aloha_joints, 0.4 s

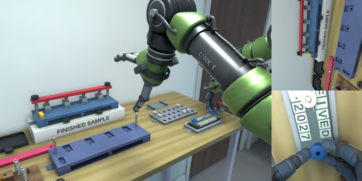R joints 7 35 37 -3 -112 -3, 570 -290 56, 0 -1 -100, 100 -7 0, 14, tips 0 -16 145, 12 15 146, -12 15 146. L joints 0 -9 130 0 -104 0, 519 221 290, 83 0 -55, -55 0 -83, 126, tips 0 75 145, 12 -74 147, -12 -74 147. Torso joints 842. Base. Camera 42 534 471, 77 -54 -34, -57 -82 2
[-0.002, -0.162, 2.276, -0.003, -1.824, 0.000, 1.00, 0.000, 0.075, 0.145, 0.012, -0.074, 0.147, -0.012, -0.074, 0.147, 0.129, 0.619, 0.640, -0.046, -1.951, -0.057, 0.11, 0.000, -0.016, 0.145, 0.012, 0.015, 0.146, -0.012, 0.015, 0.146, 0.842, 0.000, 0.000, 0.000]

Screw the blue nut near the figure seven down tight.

[-0.003, -0.161, 2.276, -0.003, -1.824, 0.001, 1.00, 0.000, 0.075, 0.145, 0.012, -0.074, 0.147, -0.012, -0.074, 0.147, 0.246, 0.501, 0.841, 0.520, -1.811, 0.856, 0.00, 0.000, -0.008, 0.142, 0.012, 0.011, 0.145, -0.012, 0.010, 0.145, 0.842, 0.000, 0.000, 0.000]
